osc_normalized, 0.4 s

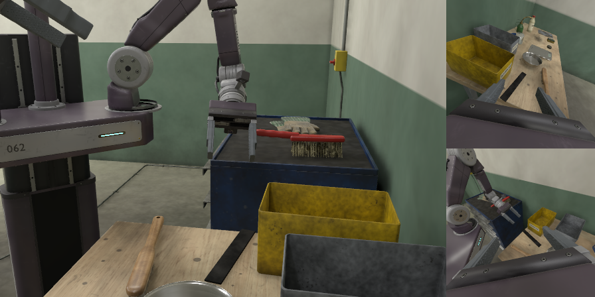R 403 -53 424, 2 82 -57, 99 6 13, 110. L 373 278 169, 68 -50 -54, -55 -83 8, 80. Camera 1086 -237 432, -79 55 -28, 57 82 0

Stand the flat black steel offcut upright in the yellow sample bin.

[0.003, -0.004, 0.001, 0.000, 0.000, 0.000, -1.00, 0.284, -0.306, -0.439, 0.063, -0.016, -0.273, -0.38]
